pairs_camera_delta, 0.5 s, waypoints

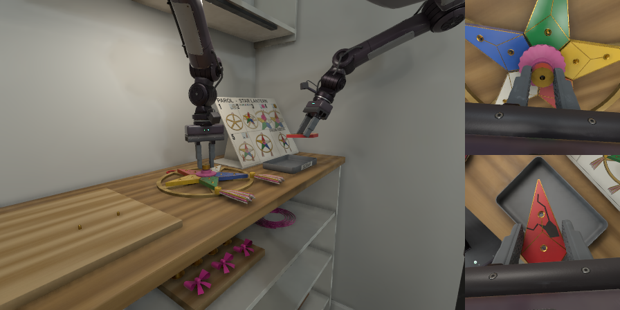R 261 -82 885, -48 87 10, -15 -19 97, 47. L -83 28 746, 2 98 19, -93 8 -36, 27. Base. Camera 1085, -1 -98 -19

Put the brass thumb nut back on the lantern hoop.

R: position x=+0 y=+0 z=+0 grip=-10 | L: position x=+0 y=+2 z=+1 rotation rx=+1.1 ry=+61.7 rz=+12.3 grip=-27 | base forward=+0 left=+0 turn_left=+0.0
